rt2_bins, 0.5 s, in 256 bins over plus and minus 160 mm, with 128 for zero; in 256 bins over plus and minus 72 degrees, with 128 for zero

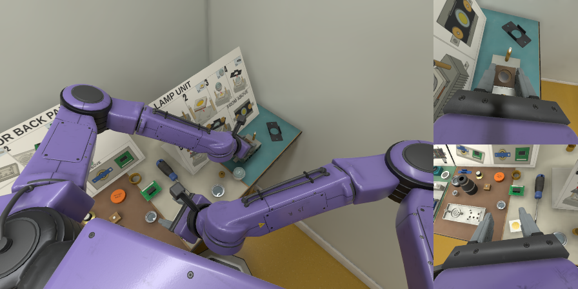R 218 180 144, 10 72 -69, 99 -14 -1, 55. L 557 43 57, 66 -33 -67, -44 -90 0, 43. Base. Head 18 56. Camera 118 22 674, 53 17 -83, 31 -95 0

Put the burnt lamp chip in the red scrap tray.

0 128 128 128 128 128 128 105 129 132 188 127 127 129 166 128 128 128 128 128
